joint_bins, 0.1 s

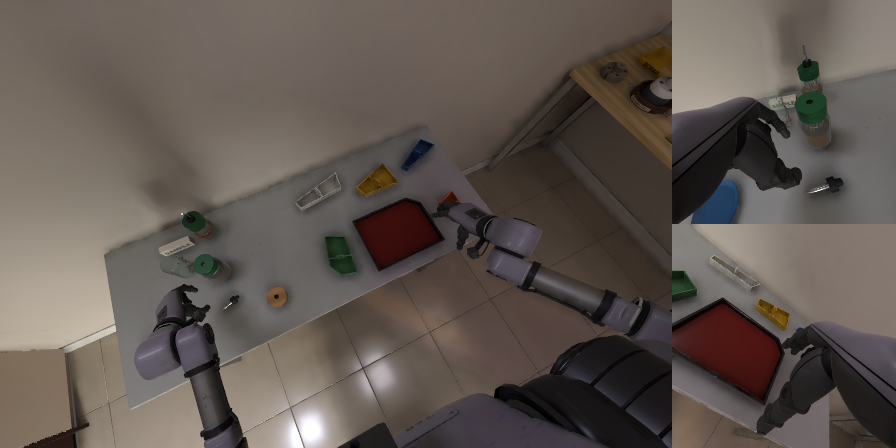R joints -45 56 117 13 -32 46, 315 -442 147, 0 0 -100, 100 0 0, 96, tips 15 -12 123, 26 105 124, 5 106 125, -16 106 122, -40 102 103. L joints -11 5 109 1 -57 31, 441 291 121, 12 -24 -96, -92 -39 -2, 29, tips 16 -16 124, 23 -76 126, 5 -43 74, -11 -40 66, -27 -38 59. Torso joints 668. Base. Camera 211 -24 895, 33 -15 -93, -43 -90 0

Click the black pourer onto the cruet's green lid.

127 129 128 127 129 129 255 128 128 128 128 128 128 128 128 128 128 128 128 128 128 128 125 123 122 126 135 135 71 128 132 128 129 123 129 128 127 130 128 128 130 128 129 129 128 128 128 128
